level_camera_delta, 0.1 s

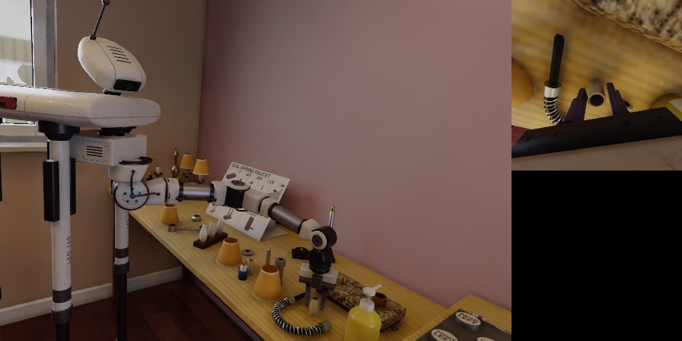R 245 599 970, 1 100 0, 94 -1 -33, 37. Base. Camera 637, 2 19 98, 100 -9 0

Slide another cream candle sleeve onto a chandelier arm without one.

R500500500500500500497 B500500500
